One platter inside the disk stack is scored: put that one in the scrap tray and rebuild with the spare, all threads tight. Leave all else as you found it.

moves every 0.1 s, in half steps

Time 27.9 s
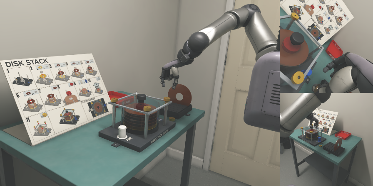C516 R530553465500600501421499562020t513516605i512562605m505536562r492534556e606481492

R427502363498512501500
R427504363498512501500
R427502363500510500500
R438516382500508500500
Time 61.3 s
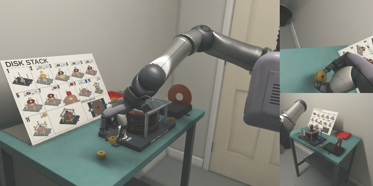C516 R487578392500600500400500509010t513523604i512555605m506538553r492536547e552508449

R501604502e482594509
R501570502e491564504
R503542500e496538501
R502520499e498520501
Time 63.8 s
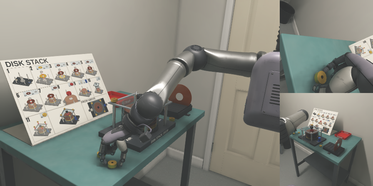C516 R487594392500600500400500508019t512517604i513562605m506536560r492534553e550523450

R502484499r500499503
R503466500
R501442504500502500500
R499426516500508500500
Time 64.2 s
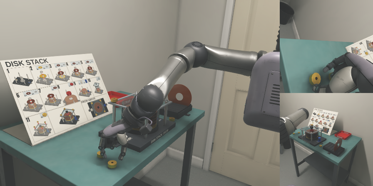C516 R487587393500600500400500509019t512517604i513562605m506537562r492534555e550520451

R495418551501522502500
R492420588500538500500
R491422616500550500500
R489424627500554500500
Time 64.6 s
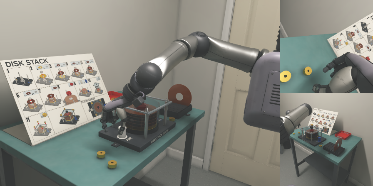C516 R485575405500600500404500528019t512517604i513562605m506537562r492534555e553511458

R489424627500554500500
R489424627500554500500
R489424627500554500500
R489426627502554499500
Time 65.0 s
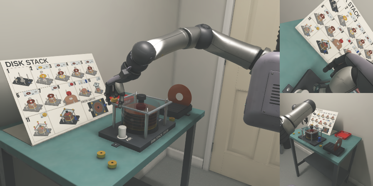C516 R483560431500600499421500561019t512517604i513562605m506537562r492534555e558505467

R488438623502554499500
R490462611502550499500
R494506576500534500500e502514516
R497544537e495528514
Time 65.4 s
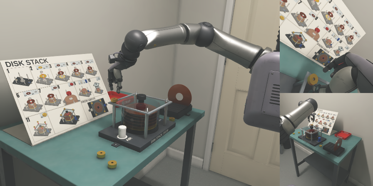C516 R481555449500600499440501580019t512517604i513562605m506537562r492534555e560503470

R500558510
R502550499
R500528497
hold
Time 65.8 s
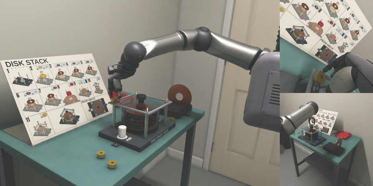C516 R481563450500600499440500580020t512517604i513562605m506537562r492534555e559507471

hold
hold
R495498466t500501500i500498500
R493498440i500499500
R509498439
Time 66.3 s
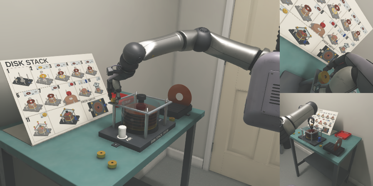C516 R480563446500600500440500580020t512517604i513563606m506537562r492534555e558507468

R534498462
R555496504
R556496536
R533498552
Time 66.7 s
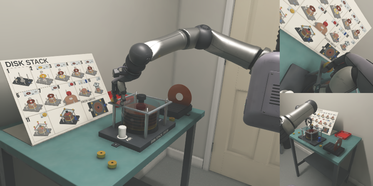C516 R487563442500600500440500580016t512518604i514556605m506537562r492534555e560505471

R498500548i498505500
R461502514
R443500480
R456498453
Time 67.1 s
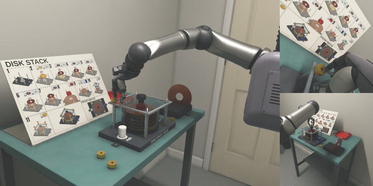C516 R483563448500600500441500581020t512518604i511565605m506537562r492534555e560506471

R481498444i501496500
R522500462i502493500
R554498493i501492500
R557496530i501497500
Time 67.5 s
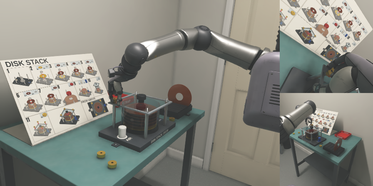C516 R484563441500600500440500580018t512518604i514560605m506537562r492534555e558505468

R542498551
R503500548i499504500
R468502524
R447500485i499502500
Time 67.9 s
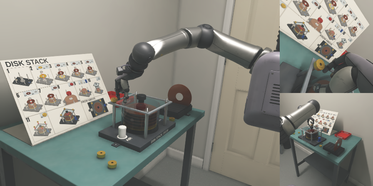C516 R487563448500600499440500580017t512518604i513559605m506537562r492534555e561505473

R448498456
R477498445
R513500453i502493500
R548498487i501492500e515490527
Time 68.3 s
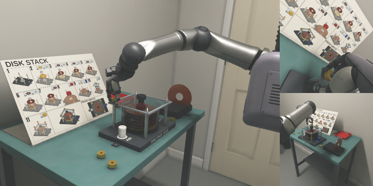C516 R481564441500600500440500580019t512518604i512563605m506537562r492534555e557506466

R559496523i501495500
R541498546
R512498551500502500500i499503500
R472500526i499504500
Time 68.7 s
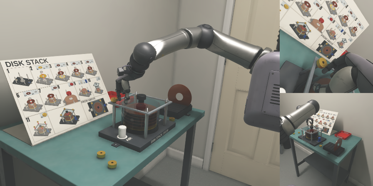C516 R488563447500600500440500580016t512518604i514557605m506537562r492534555e562504474

R448500493i499504500
R450500462
R466498443
R506500451i502494500
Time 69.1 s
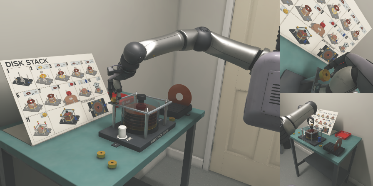C516 R480563445500600500441500581021t512518604i511567606m506537562r492534555e557507467

R542498476i501492499
R557496517
R550498545
R518500551i499503501
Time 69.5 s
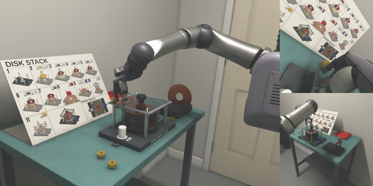C516 R488563444499600500440500580016t512518604i514556604m506537562r492534555e561504472

R482500536i499505501
R452500498
R445500466
R465498449i501500500
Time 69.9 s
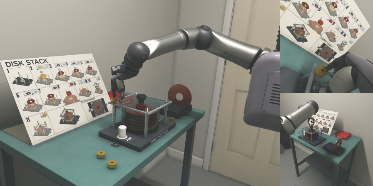C516 R482563447500600500441500581020t512518604i511566605m506537562r492534555e559506470

R495500446
R534498472i501492500
R559496506i501494500
R551496539
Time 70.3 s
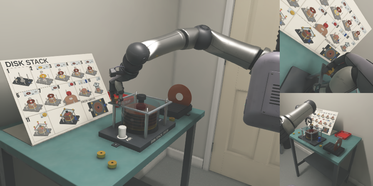C516 R485563441500600500440500580017t512518604i514558605m506537562r492534555e559505469

R529498556
R481500546i498504500
R449500525i499504500
R450500507i499503500
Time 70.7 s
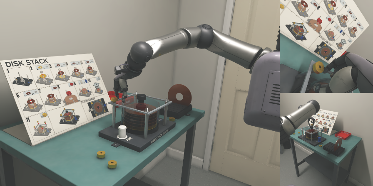C516 R485563449500600500441500581017t512518604i513559605m506537562r492534555e561505473

R472500498i500502500
hold
hold
hold
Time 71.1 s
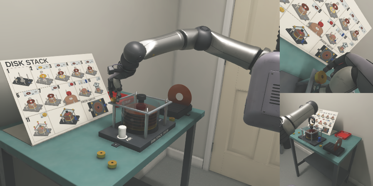C516 R481563449500600500441500580018t512518604i513561605m506537562r492534555e559506471

R494498468
R492498442
R511498440e487504475
R536498464i500498500
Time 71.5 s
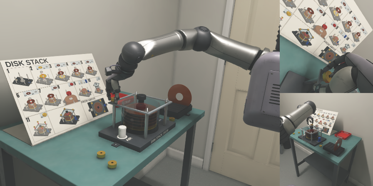C516 R480563442500600500441500580019t512518604i513562605m506537562r492534555e557507466

R555498504
R556498536
R533498552
R498500548i498505501
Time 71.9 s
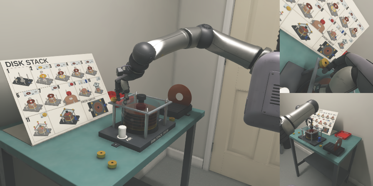C516 R488563444500600500440500580016t512518604i514557605m506537562r492534555e561504474

R461500514
R443500480i500501500
R456498453
R481498444
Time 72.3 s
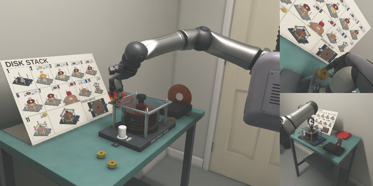C516 R481563446500600500441500581021t512518604i511567606m506537562r492534555e558507469

R522498462i502492499
R552498494i501492499
R557496530i500497500
R542500551
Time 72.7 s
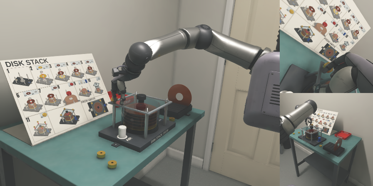C516 R486563442500600500440500580016t512518604i514556604m506537562r492534555e560505471

R503500545i498504501
R467500522i499504500
R447500485i500502500
R449500458
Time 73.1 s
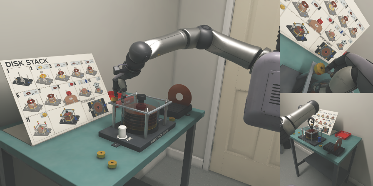C516 R484563448500600500441500581019t512518604i511563605m506537562r492534555e560505472

R477498445
R513500453i502493500
R548498487i501492499
R559496523
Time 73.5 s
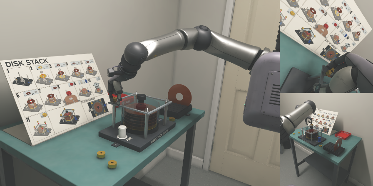C516 R483563441500600500440500580018t512518604i514560605m506537562r492534555e558505468

R543498548
R512500551
R472500526i499503501
R448500493i499503501
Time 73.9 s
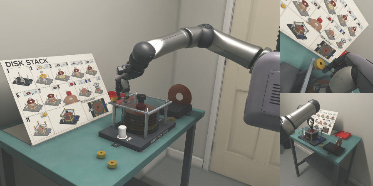C516 R487563448500600500441500580017t512518604i513559605m506537562r492534555e562504474

R450498462
R467500442i501500500
R504500452i502494499
R542498476i502492499e511492519
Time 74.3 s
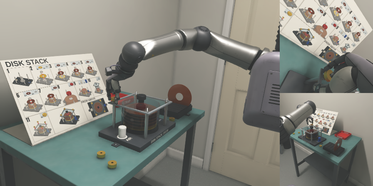C516 R480563443500600500441500581021t512518604i512566606m506537562r492534555e557506466

R557496517
R550498545i499498500
R518500551
R482500536i498505501
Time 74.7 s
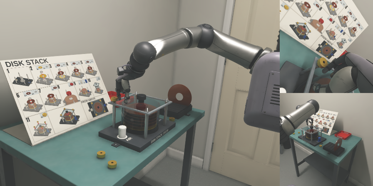C516 R489562447499600500441500580017t512518604i513558605m506537562r492534555e562504474

R452500498
R445498466i500502500
R467498448
R499498448
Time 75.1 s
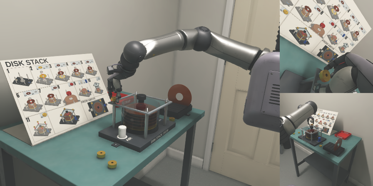C516 R480563445500600500441500581020t512518604i512566606m506537562r492534555e558507468

R537498476i501494499
R557496510i500497500
R550498541i500499500
R525500554i499503501
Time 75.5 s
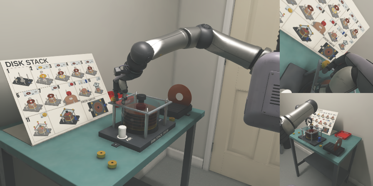C516 R488562443499600500440500580016t512518604i513557605m506537562r492534555e561504472

R480502544i499505501
R448500523
R450498507i500501500
hold
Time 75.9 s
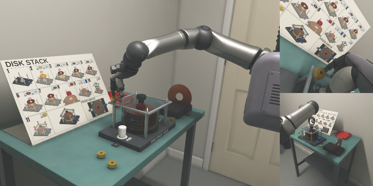C516 R483562449500600500441500580018t512518604i513561606m506537562r492534555e560506471

hold
hold
R502500499t500504500i500495500
hold
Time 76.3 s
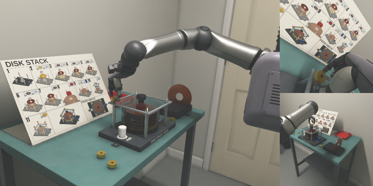C516 R481562450500600500441500580017t512518604i513561605m506537562r492534555e559506471

Rt500504500i500495500
Rt500504500i500494500
Ri500494500
Rt500501500i500497499
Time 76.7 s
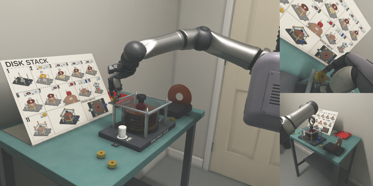C516 R481562449500600500441500580011t513522605i512556606m506537562r492534555e559506471

Rt500506498i501492497m500500499r500500499
Rt501512497i502488496m500500497r500500497
R500498497500496500500t501514496i502486496
R500496497500480500500t501514496i502486496m500500497
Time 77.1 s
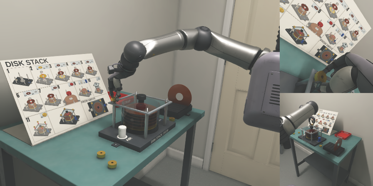C516 R481563449500600500440500580010t513523604i513555605m506537560r492534553e559506471

R500494497500458500500m500500497r500500498
R502494499500430500500r500500498
R503496498501410502500m500500497r500500498
R503498498501412502500
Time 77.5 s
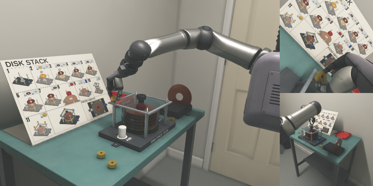C516 R481562449500600500416500554010t512524604i512555605m506537557r492534551e564506479

R502496499501428502500m500500498r500500498
R500484497500458500500m500500498
R501470494500480500500e508502511
R494464485500492500500m500500498r500501498
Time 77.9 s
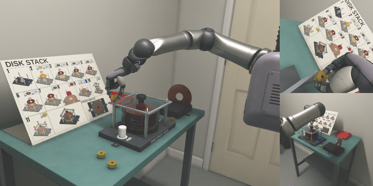C516 R481560449500600500403500524010t512524604i512555605m506537554r492534549e568507484

R488472469500492500500
R471508444500486500500
R458546422500482500500
R450576405500478500500m500501499r500501499
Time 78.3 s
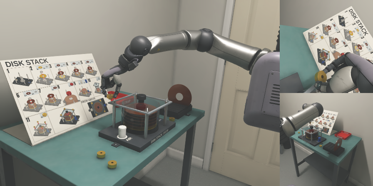C516 R477560441500600500401500516010t512524604i512555605m506537553r492535547e563509479

R448584402500476500500
R449584401500474500500
R451584402500476500500
R450584405501476502500
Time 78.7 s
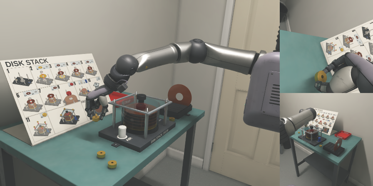C516 R468573426501600500400501503010t512524604i512555605m506538552r492536547e553520465

R455584414500480503500
R469576441500486503500
R485566469
R496548491
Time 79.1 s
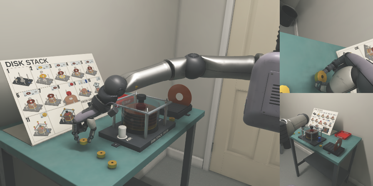C516 R461588413500600500400500492010t512524604i512555605m506538552r492536547e550531450

R502534499
hold
hold
hold
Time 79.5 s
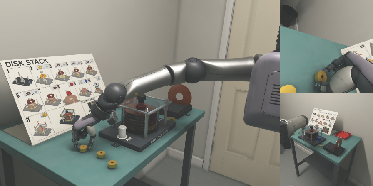C516 R461594412500600500400500491010t512524604i512555605m506538552r492536547e550534449

hold
Rt501506499i501492498
Rt500501500i500499500
R500500500500498500500t500499500i500502500
Rt500498500i500503500
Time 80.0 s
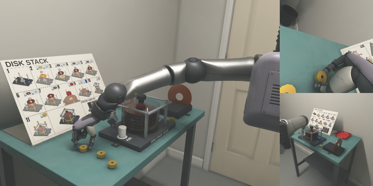C516 R461594412500600500400500491013t512522604i512557606m506538552r492536547e550534449

Rt500496500i500504500
R502498499t500492500i500508500m500499502r500499502
Rt500490500i500510500m500499505r500499504
Rr500500505
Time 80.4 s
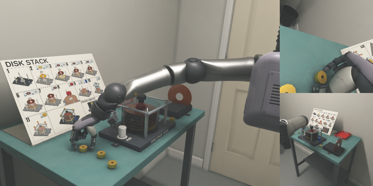C516 R461594412500600500400500490024t512514604i512566606m506537555r492535549e550534449

Ri500504500m499500505r500500505
Rm499500505r500499505
Rm499500505
hold
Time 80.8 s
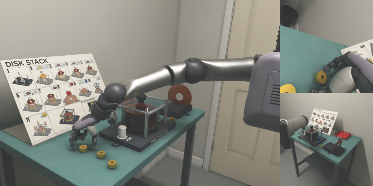C516 R461594412500600500400500490029t512511604i512568606m505537561r492534555e550534449

R502490499m500500502r500500501
R502474499
R503446500500502500500
R505418504500504500500
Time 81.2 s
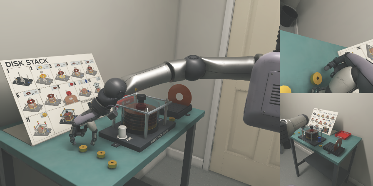C516 R461588412500600500400500491029t512511604i512568606m505537562r492534555e549532450

R524404519500516500500
R554404547500534500500
R582412574500552500500e538406599
R598420589500562500500e549410598
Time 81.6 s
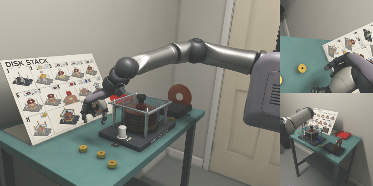C516 R470572421500600500401500513029t512511604i512568606m505537562r492534555e553517462

R603424593500568500500e555418586
R603426593499568498500
R603426593499568498500
R603426593500568497500
